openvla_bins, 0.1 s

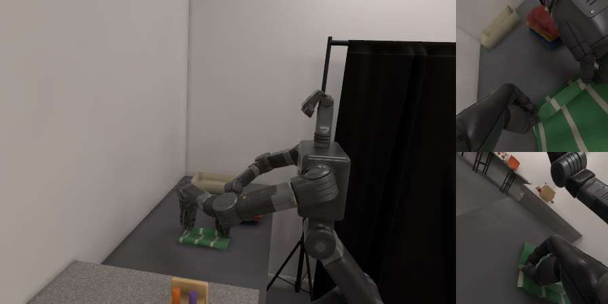R -5 368 1450, -12 99 1, -23 -2 -97, 0, tips 17 37 124, 21 53 126, 8 51 127, -13 47 122, -28 49 109. L -174 350 1480, -8 100 5, -12 4 -99, 0, tips 15 -36 125, 21 -50 125, 2 -49 125, -12 -47 122, -28 -49 109. Base. Camera 760, 6 -96 -26

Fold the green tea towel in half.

128 128 128 128 128 128 0 128 128 128 128 128 128 128 128 128 128 128 128 128 128 128 128 128 127 128 128 128 0 128 128 128 128 128 128 128 128 128 128 128 128 128 128 128 128 128 128
